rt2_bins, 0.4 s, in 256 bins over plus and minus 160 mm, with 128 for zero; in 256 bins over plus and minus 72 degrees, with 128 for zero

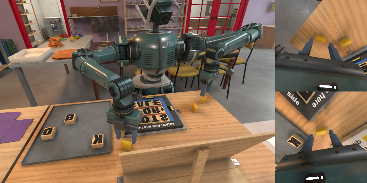R 572 -229 56, 0 1 -100, 47 88 1, 52. L 328 208 68, 0 0 -100, 57 -82 0, 52. Base. Camera 978 -230 482, -86 10 -50, 13 99 -2

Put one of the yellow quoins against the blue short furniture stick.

0 128 128 116 128 128 128 135 128 128 128 128 128 128 135 128 128 128
